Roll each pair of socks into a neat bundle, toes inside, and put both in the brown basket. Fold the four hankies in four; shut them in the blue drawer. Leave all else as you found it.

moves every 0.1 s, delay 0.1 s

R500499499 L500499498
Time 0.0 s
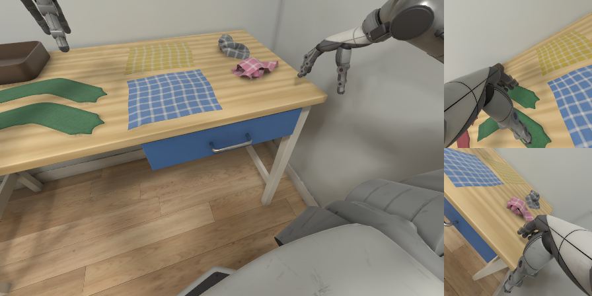C548 R569567374500600500443500583104t509490633i525612635m507613635r489613631e638553295 L415534360500600499557499417103t509510633i525388635m506387635r489387631e386499265 E466548

E509499
E533498
E566497
E599495
L499499499 E623493
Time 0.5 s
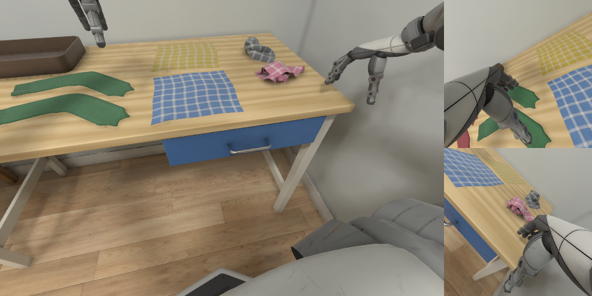C547 R600568355500600500464500593104t509490633i525612635m507613635r489613631e649553261 L447535376500600499536499407103t509510633i525388635m506387635r489387631e397499289 E479547

E634493
E630493
E612494
E581495
hold
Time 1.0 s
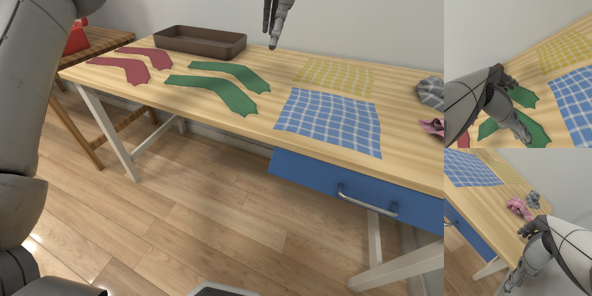C545 R655569268500600500527500596104t509490633i525612635m507613635r489613631e638554164 L545535377499600499473499404103t509510633i525388635m506387635r489387631e453500338 E516545

hold
hold
hold
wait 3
R498498499
R498496499 L499496499
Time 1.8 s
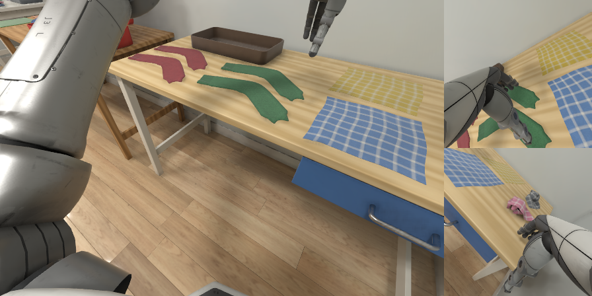C545 R657569257500600500534500594104t509490633i525612635m507613635r489613631e633554154 L556535374499600500466499406103t509510633i525388635m506387635r489387631e461500341 E520545

R499492500e501492501 L499492499e502494500
R499488500e500487501 L499488499e501489501
R499484499e500484500 L498485499e501486501
R499481499e500481500 L498482500e501483500
R499478499e501478501 L498478500e502480500
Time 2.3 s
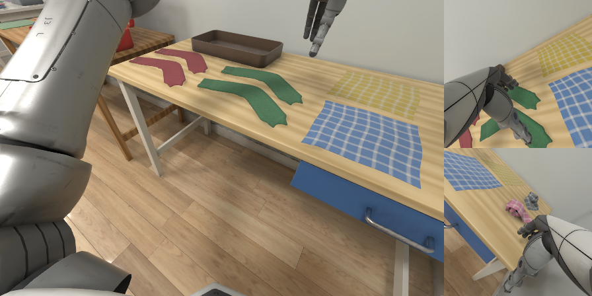C545 R657568257500600500534500594104t509490633i525612635m507613635r489613631e633553154 L556535374499600500466499406103t509510633i525388635m506387635r489387631e461499341 E520545

R498475499e501477502 L499475499e502478500
R498472499e502476502 L499472499e503477499
R499473500e501476502 L499473499e503478499
R499477500e501478501 L498478499e502480500
R499479500e500479501 L498480499e501481500
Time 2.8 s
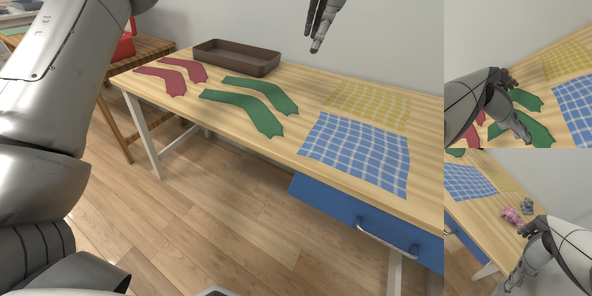C545 R657567257500600500534500594104t509490633i525612635m507613635r489613631e633552155 L556533374499600499466499406103t509510633i525388635m506387635r489387631e461498341 E520545

R499480499e500480500 L499480500e502481500
R499479499e500479500 L499479500e502481500
R498478499e501479501 L498478499e502480500
R498479499e501480501 L498479499e501481500
R499480500e500480501 L498480499e502482501
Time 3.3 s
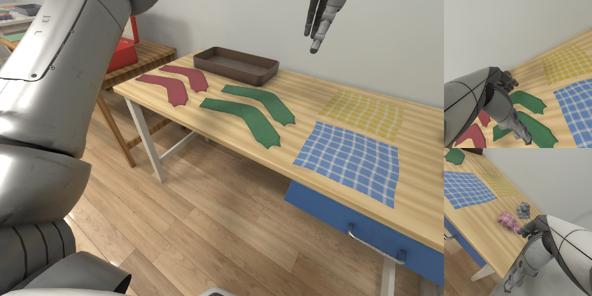C545 R657567257500600500534500594104t509490633i525612635m507613635r489613631e633552155 L556533374499600499466499406103t509510633i525388635m506387635r489387631e461498341 E520545

R499479500e501478501 L499479499e502481500
R499478499e501478501 L499479499e502480500
R498479499e500479500 L498480499e502481500
R498480499e500480501 L498480500e502482500
R499480499e501481501 L498480500e502482500
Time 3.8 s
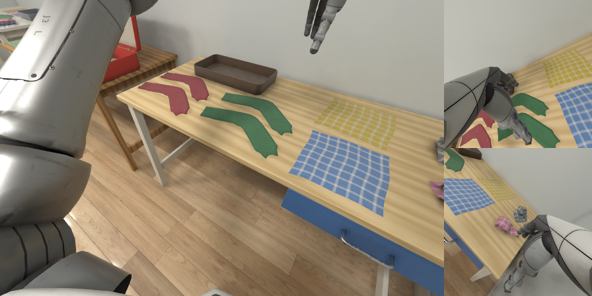C545 R657567257500600500534500594104t509490633i525612635m507613635r489613631e633552155 L556534374499600500466499406103t509510633i525388635m506387635r489387631e461498341 E520545

R499480500e501480501 L499480499e502482500
R499480500e501480501 L499480499e502482500
R498480499e500480501 L498480499e502482501
R498479499e500479500 L498479499e502481501
R498478499e500478501 L498478499e502480500
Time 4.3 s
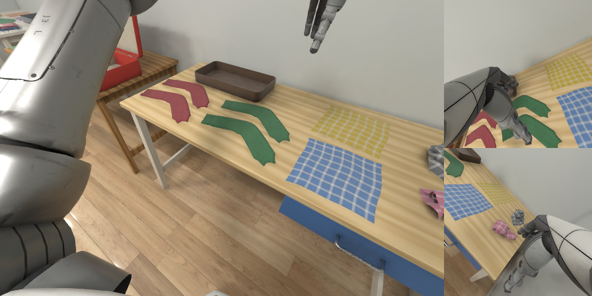C545 R657567257500600500534500594104t509490633i525612635m507613635r489613631e633552155 L556534374499600500466499406103t509510633i525388635m506387635r489387631e461498341 E520545

R499478499e501478501 L498478499e502480500
R499478499e501478501 L499479499e502480500
R499477499e501478501 L499478499e502480500
R498478499e501478501 L498479499e502480500
R498479500e501479501 L498479500e502481500
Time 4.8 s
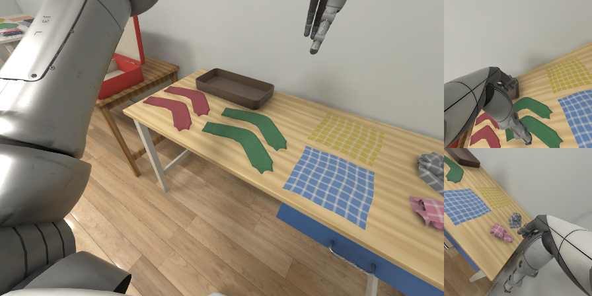C545 R657567257500600500534500594104t509490633i525612635m507613635r489613631e633552154 L556534373499600500466499406103t509510633i525388635m506387635r489387631e461498341 E520545

R498480500e501479501 L498479500e502482500
R499479499e501480501 L498479499e502482500
R499480499e501480501 L498481499e502482500
R498480499e501480501 L499481499e502482500
R498481499e500480500 L499481499e502482501
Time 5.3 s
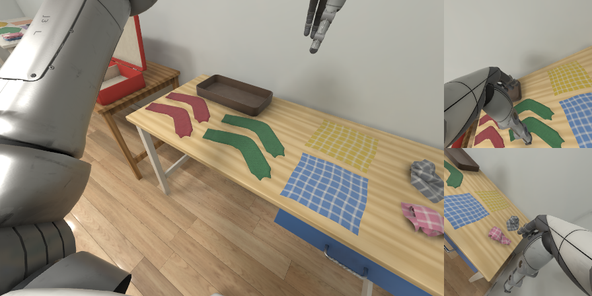C545 R657567257500600500534500594104t509490633i525612635m507613635r489613631e633552154 L555534374499600499466499406103t509510633i525388635m506387635r489387631e461498341 E520545

R499484499e499480499 L498484499e501483502
R498488499e500485500 L498489499e501487501
R498492499e500491501 L498493499e501493500
hold
hold
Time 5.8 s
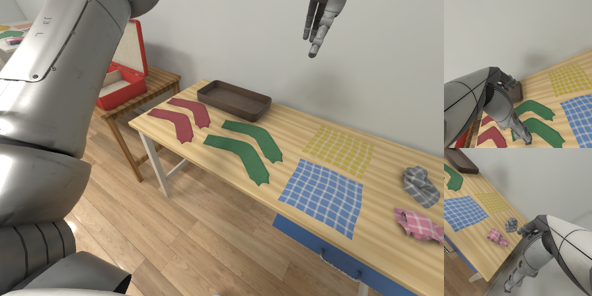C545 R657569257500600500534500594104t509490633i525612635m507613635r489613631e632554154 L556536374499600500466499406103t509510633i525388635m506387635r489387631e461500341 E520545

hold
B501502499
B504508496
B509517492
B514525488
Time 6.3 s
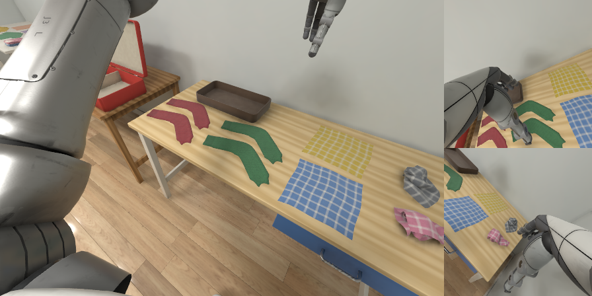C544 R656569257499600500534500594104t509490633i525612635m507613635r489613631e631554155 L555535374499600500466500406103t509510633i525388635m506387635r489387631e459500342 E520545

B519533485
B523541482
B526547478
B529551476
L499498498 B531555474
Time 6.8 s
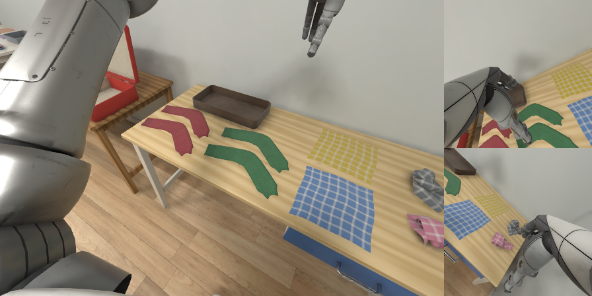C545 R656568257500600500534500594104t509490633i525612635m507613635r489613631e632554154 L555535374499600499466499406103t509510633i525388635m506387635r489387631e460500341 E520545

B533558473
B534559472
B534559473
R499499500 B533557473
B531555474
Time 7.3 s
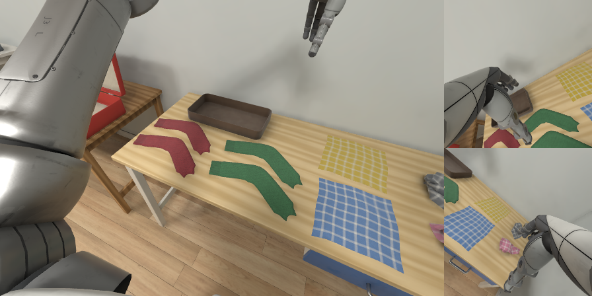C545 R657568257500600500534500594104t509490633i525612635m507613635r489613631e633554154 L556535374499600499466499406103t509510633i525388635m506387635r489387631e461500341 E520545

B529551476
B526545479
B522539482
B518533485
B513525488
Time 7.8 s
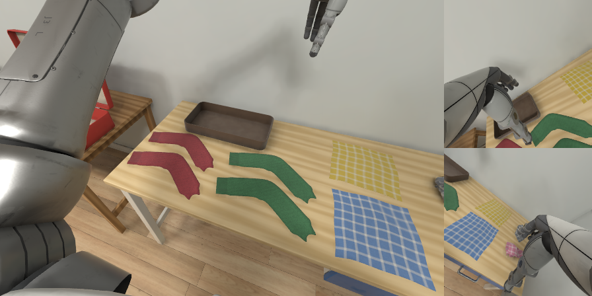C545 R657568256500600500534500594104t509490633i525612635m507613635r489613631e633554153 L556535373499600499466499406103t509510633i525388635m506387635r489387631e462500340 E520545

B509516492
hold
hold
hold
hold
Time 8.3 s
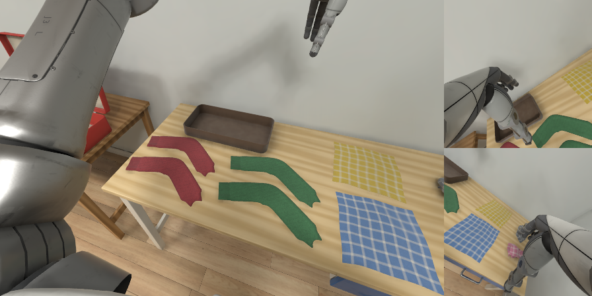C545 R657569257500600500534500594104t509490633i525612635m507613635r489613631e632554154 L556535373499600500466499406103t509510633i525388635m506387635r489387631e461500341 E520545

hold
hold
hold
hold
hold
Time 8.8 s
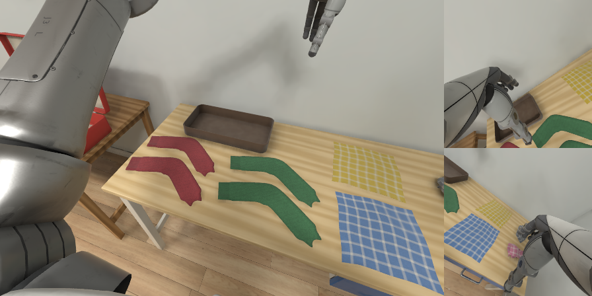C545 R657568257500600500534500594104t509490633i525612635m507613635r489613631e633554154 L556535374499600499466499406103t509510633i525388635m506387635r489387631e461500341 E520545

hold
hold
E486504
E461510
E435517
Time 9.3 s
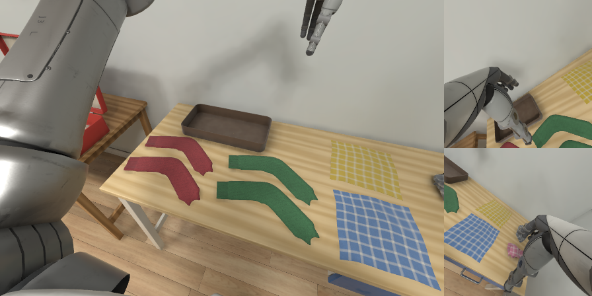C545 R655568266500600500529500596104t509490633i525612635m507613635r489613631e636553161 L548535377499600499471499404103t509510633i525388635m506387635r489387631e455500339 E517546

E424519
E438516
hold
hold
hold
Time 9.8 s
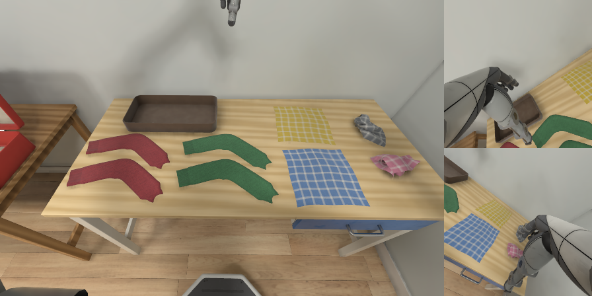C550 R638567309500600500501500600104t509490633i525612635m507613635r489613631e650552204 L504533385499600499500499400103t509510633i525388635m506387635r489387631e426498323 E500550

hold
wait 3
L499500498
L502502497499501498500
L507506494497503495500
L512511489494504492500e498510505
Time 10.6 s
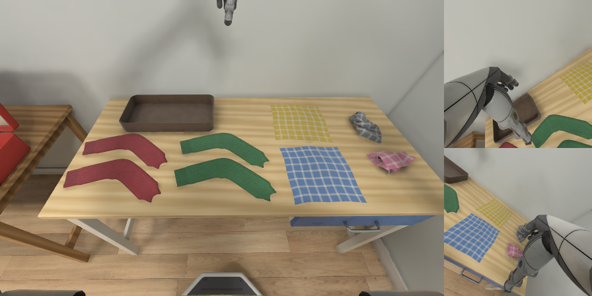C550 R638567310500600500500500600104t509490633i525612635m507613635r489613631e650552205 L505535384503600497498497400103t509510633i525388635m506387635r489387631e425500323 E500550

L518515485492506488500e496513506
L523517481489507484500e493518507
L528516475487507480500e492523509
L531513470484507476500e490529510
L532508467481506472500e487532509
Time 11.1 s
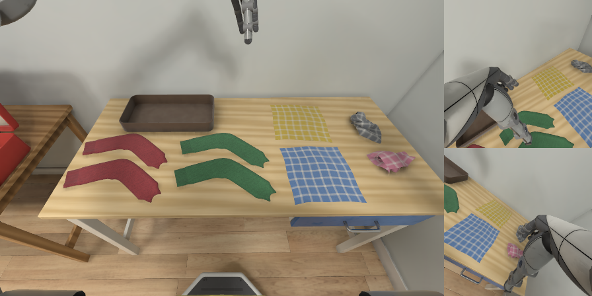C550 R638567310500600500500500600104t509490633i525612635m507613635r489613631e650552205 L520543372531591474482479404103t509510633i525388635m506387635r489387631e420510327 E500550

L531500466478505468500e486536509
L528490466474502465500e484540508
L522480471471499463500e482543506
L513471480468496461500e480548504
L503465493464492460500e480552502
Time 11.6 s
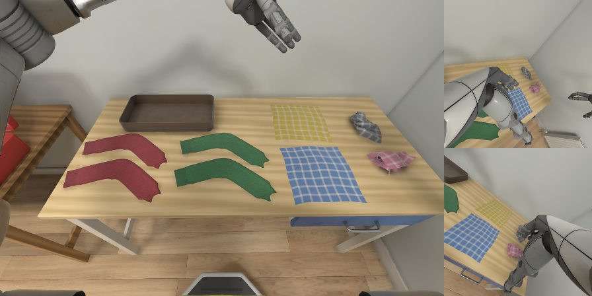C550 R638567310500600500500500600104t509490633i525612635m507613635r489613631e650552205 L536534356574534442459455421103t509510633i525388635m506387635r489387631e411530330 E500550

L491463509460488461500e478551498
L478468526456485462500e479554495
L465480543453481464500e478557491
L454497556449479468500e478556487
L446521564446478471500e479557483
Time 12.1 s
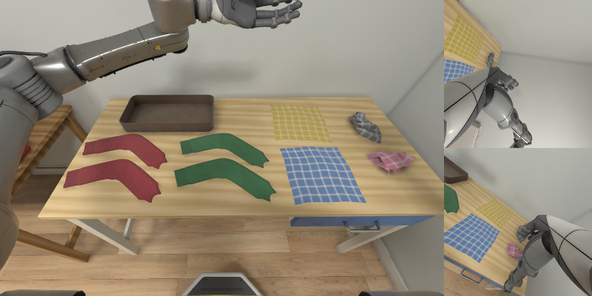C550 R638567310500600500500500600104t509490633i525612635m507613635r489613631e650552205 L524518374580443481441434452103t509510633i525388635m506387635r489387631e398556326 E500550

L442547565444477476500e479554479
L440574559442477481500e479552475
L442596545441479484500e481550472
L447616527439481488500e483547470
L452624510435482490500e486540471
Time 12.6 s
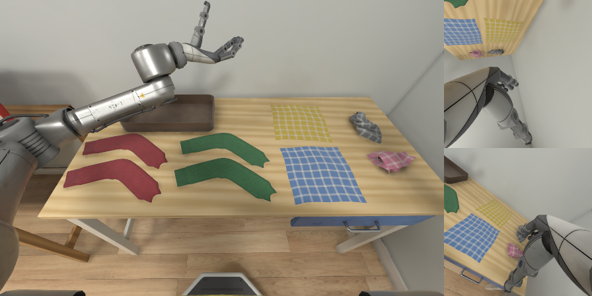C550 R638567310500600500500500600104t509490633i525612635m507613635r489613631e650552205 L493561406547453574428431502103t509510633i525388635m506387635r489387631e387583312 E500550

L456624499430480488500e492531478
L462605494431477485500e499519489
L469580492437474484500e505509499
L477557491446474486500e508502505
L482543488452475488500
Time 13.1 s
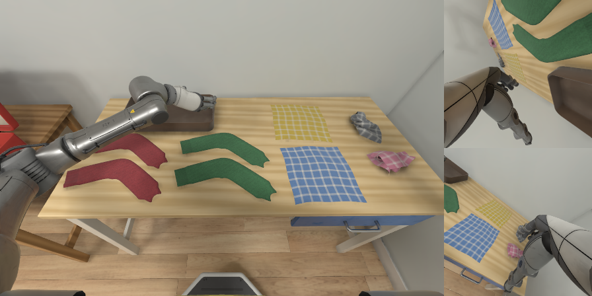C550 R638567310500600500500500600104t509490633i525612635m507613635r489613631e650552205 L473616404511552585406479525103t509510633i525388635m506387635r489387631e386592306 E500550

L486533484457476489500
L489526481462478491500
L492521480466480493500
L494516481469482494500
L496511483473484495500
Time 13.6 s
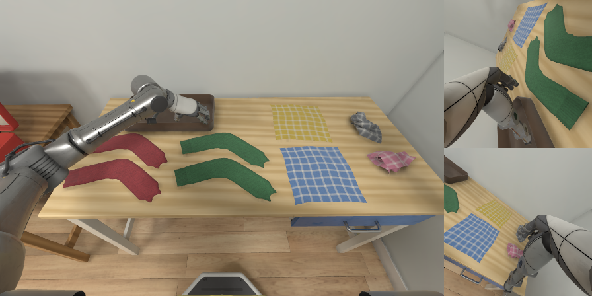C550 R638566310500600500500500600104t509490633i525612635m507613635r489613631e650552205 L467633393499595532400502491103t509510633i525388635m506387635r489387631e389593308 E500550

L497507484478487497500
L498505487483490498500
L499503490487492498500
L499501493491494499500
L498500495495497500500
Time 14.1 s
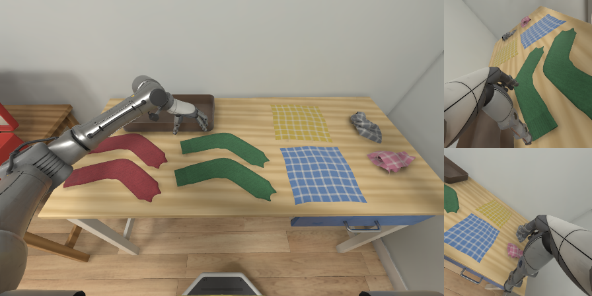C550 R638566310500600500500500600104t509490633i525612635m507613635r489613631e650552205 L466636385500600501404500472103t509510633i525388635m506387635r489387631e391592309 E500550

hold
L499499499
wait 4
L498499498
hold
hold
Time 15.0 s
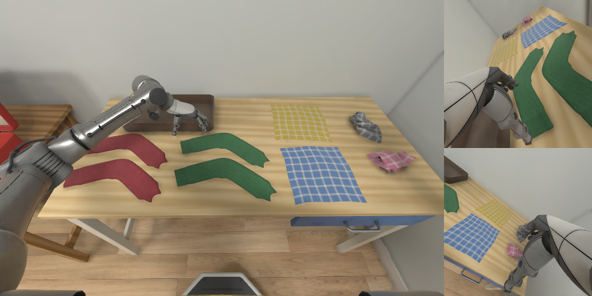C550 R638566310500600500500500600104t509490633i525612635m507613635r489613631e650552205 L466636385500600500404500472103t509510633i525388635m506387635r489387631e390592309 E500550

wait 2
Re501508507
Re502519512 Le502501500
Re502521514
Re502522515
Rt500501500i500499500m500499500r500499500e501519516
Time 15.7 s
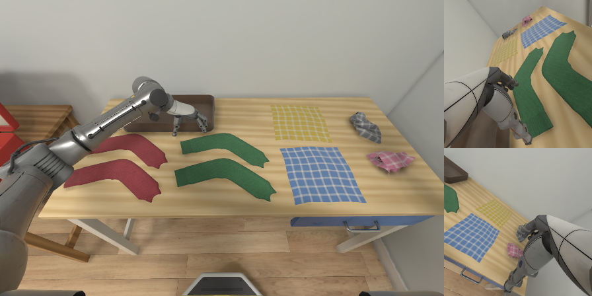C550 R638567310500600500500500600104t509490633i525612635m507613635r489613631e651562210 L466636385500600500404500472103t509510633i525388635m506387635r489387631e391593309 E500550

R492503502500498500500t501504501i500496501m500495500r500496500
R484508507500496500500t501507500i500493500m500492500r500492500
R474515512500494500500t501509500i500491500m500490500r500490500
R466519517500492500500t502510500i500490500m500490500r500489500
R462522519500491500500t502510500i500490500m500489500r500489500
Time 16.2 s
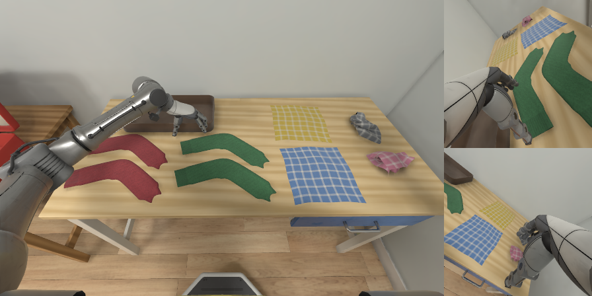C550 R630573315500600499493501600088t510499634i525603635m506603635r489603631e652564216 L466637385500600500404500472103t509510633i525388635m506387635r489387631e391593309 E500550

R462523520501491500500t502511500i500489500m500489500r500489500
R462524519501491500500t502511500i500489500m500489500r500490500
R461524519501490500500t500504500i500499500m500499500r500495500
R461523519501491501500t501517499i500492500m500495500r500495500
R461523520501491501500t500501500i500498500m500498500r500498500
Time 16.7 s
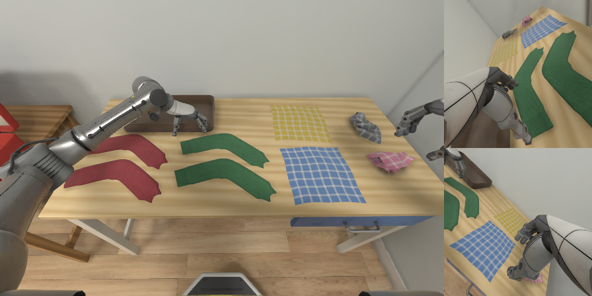C550 R610586326501600499476501597062t512513634i525590636m506591635r489589631e654556226 L466637385499600500404499472103t509510633i525388635m506387635r489387631e391593309 E500550

R461523520501490501500t500503500m500498500r500498500 L499499499
R461523520501490501500t499495501i500500499m500498500
R464521518502491501500t500498500i500499500e498481536
R467520517502492501500e498516537
R467521517501492501500e497546540 Le501500501
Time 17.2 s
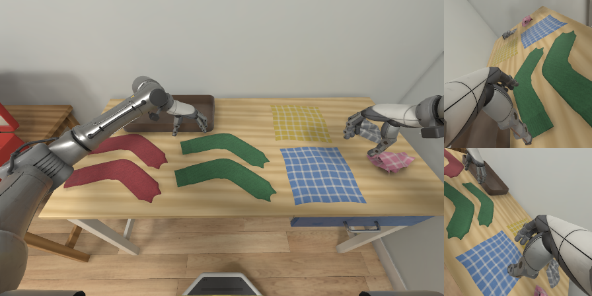C550 R590598337501600499459501591054t513516634i525586635m506586635r489587631e654547245 L466636385500600500404500472103t509510633i525388635m506387635r489387631e391593309 E500550

R464522519501491501500
R461523520501491501500
R461523520501491500500
R461522519501491500500e477549540
R461522519501491500500e474545538
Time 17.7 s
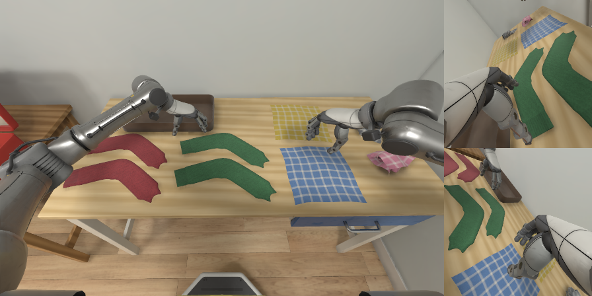C550 R570611348500600500445500583054t513515634i525586636m506586635r489587631e646575267 L466636384499600500404499472103t509510633i525388635m506387635r489387631e390592309 E500550

R462523519501491500500e473536536
R463523519501490500500e473529533
R463523519501491501500
R463523520500491501500
R463523520501491500500
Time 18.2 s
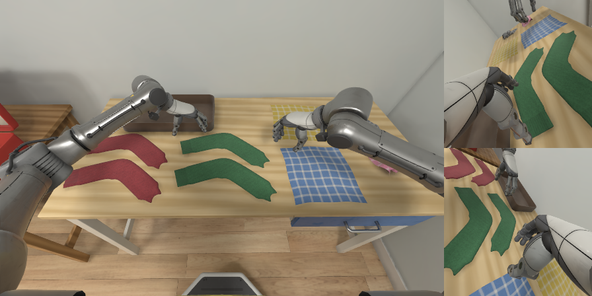C550 R550624359500600500431500572054t513515634i525586636m506586635r489587631e631590285 L466636384500600500404500472103t509510633i525388635m506387635r489387631e391592309 E500550

R463523519501491500500
R467520517501492500500
R475515513501494501500
R485509507501497501500
R495503502
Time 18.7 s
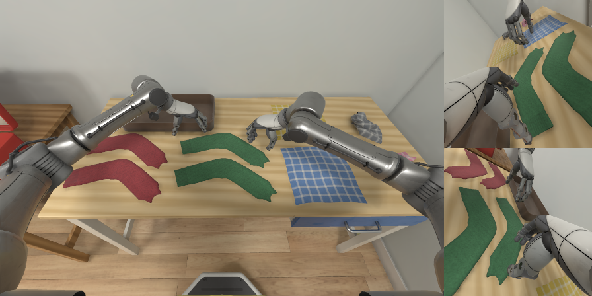C550 R533635368500600500421500561054t513515634i525586636m506586635r489587631e618597296 L466636384500600500404500472103t509510633i525388635m506387635r489387631e391592308 E500550

hold
R501499499500500500500
hold
hold
hold
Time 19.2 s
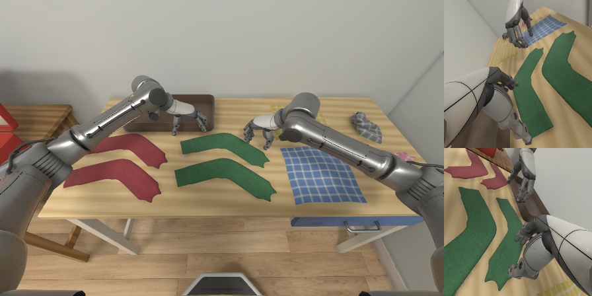C550 R532636369500600500421500561054t513515634i525586636m506586635r489587631e618597296 L466636384500600500404500472103t509510633i525388635m506387635r489387631e391592309 E500550

hold
R501498498
hold
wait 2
R500501499 L500501499t500497501i500503501m500503500r500504500
R500504499 L500504499t501493501i500507501m500507500r500507500
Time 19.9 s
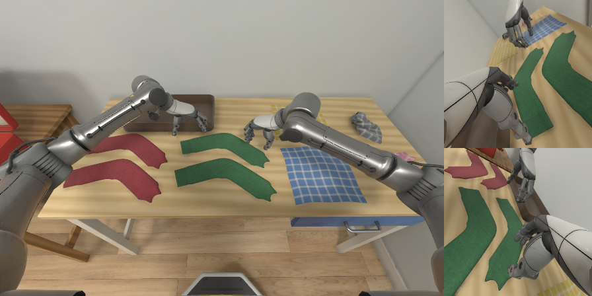C550 R532636368500600500421500561054t513515634i525586636m506586635r489587631e618597296 L466636384500600500404500472103t509510633i525388635m506387635r489387631e391592309 E500550

R500507499 L500507499t502490500i500510500m500510500r500510500
R500509499 L500508500t502490500i500510500m500511500r500510500
R500510500 L500509500t501491499i500509499m500511500r500510500
R500510500 L501510500t501491500i500509500m500511500r500511500
R499509499 L500510499t502490500i500510500m500511500r500511500
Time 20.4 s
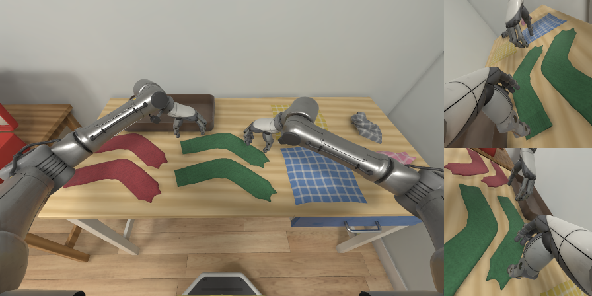C550 R533641369500600500421500561054t513515634i525586636m506586635r489587631e617599295 L466641385500600500404500472076t511495634i525403635m506403635r489402631e392595308 E500550

R499509499 L500509499t500499500i500501500m500501500r500506500
R500510500 L500509500t501488500i500506500m500502500r500505500
R501510500 L501509500t500499500i500501500m500502500r500501500
R501510500 L501509500t501497500i500505500m500505500r500503500
R500509499 L500509500t500495500i500504500m500502500
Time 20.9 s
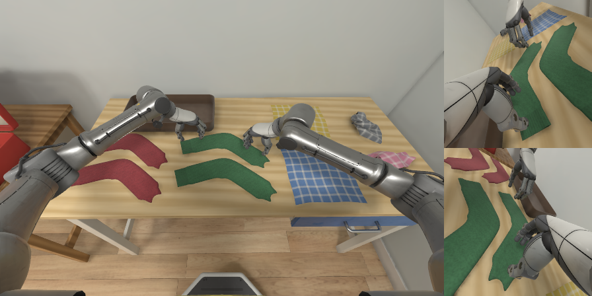C550 R533646369500600500421500561054t513515634i525586636m506586635r489587631e616602294 L467646385500600500404500472058t513486634i525411636m506410635r489411631e394597308 E500550

R500509499 L500510499t502476497i499513499m500505499
R500510499 L500510499t500499500i500501500m500502500
R500510500 L500510500
R500510500 L501509500
R500508500 L501507499
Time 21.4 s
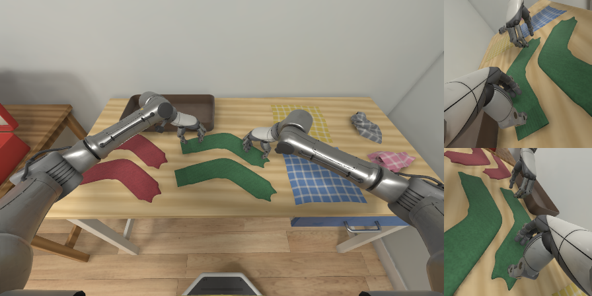C550 R533652369500600500421500561054t513515634i525586636m506586635r489587631e615604292 L467652386500600500404500472051t513482634i525415636m506414635r489413631e395599307 E500550

R500505499 L500505499500500499500
hold
hold
hold
hold
hold
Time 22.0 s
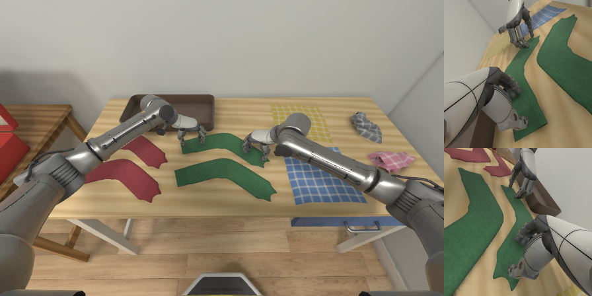C550 R533654369500600500421500561054t513515634i525586636m506586635r489587631e615605292 L467654386501600500404500472053t513484634i525414636m506414635r489413631e396600307 E500550

R500500499 L500500499
L500502499
R500500499 L500502499
R500500499 L500502499
R499501499
L500500499
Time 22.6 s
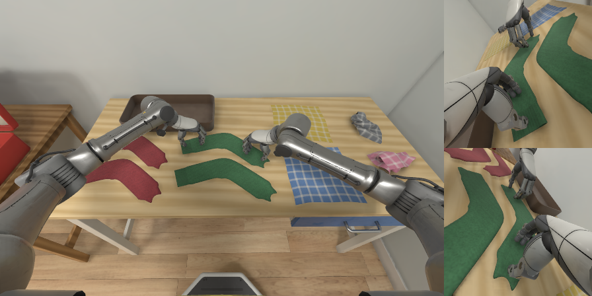C550 R533655369500600500421500561054t513515634i525586636m506586635r489587631e614605292 L467656386501600500404500472053t513484634i525414636m506414635r489413631e396601307 E500550

R500500499 L500500499
R500500499 L500501499
R500501499 L500502499
hold
L500500499
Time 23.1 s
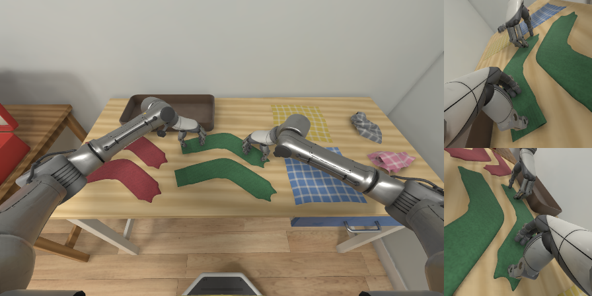C550 R533656369500600500421500561054t513515634i525586636m506586635r489587631e614606292 L467657386501600500404500472053t513484634i525414636m506414635r489413631e396601307 E500550

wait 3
R500500499 L499500498
R500501499 L499501498
L500502499
R500500499 L500502499
R500501499 L500502499
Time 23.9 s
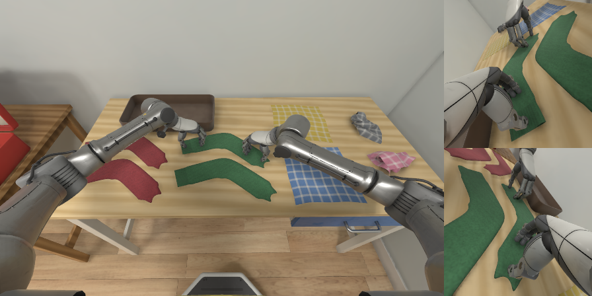C550 R533656369500600500421500561054t513515634i525586636m506586635r489587631e614606292 L467658386501600500404501472053t513484634i525414636m506414635r489413631e396601306 E500550

hold
R500501500 L500502499m500499500
R499501500
hold
R500500499 Lt500501500
